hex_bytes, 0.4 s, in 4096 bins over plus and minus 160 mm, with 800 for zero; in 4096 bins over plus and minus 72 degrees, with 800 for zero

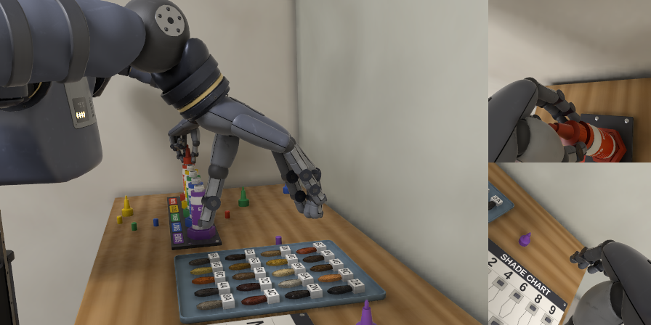R 8 158 556, 0 100 0, 95 0 30, 96, tips 15 -12 123, 21 106 124, 4 106 125, -13 107 122, -28 104 102. L -179 258 1526, 1 100 0, 71 -1 -70, 23, tips 16 -28 125, 24 -65 125, 6 -66 125, -10 -40 63, -21 -39 57. Base. Camera 395, -1 18 98, 100 5 0

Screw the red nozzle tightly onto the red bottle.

80080080080080080000080080080080080080080080080080080080080080080080580080B7FF7F5CBAE9B7FF7E57F97FF8117FC7F78177F78018017E07F87FB7E0800800800
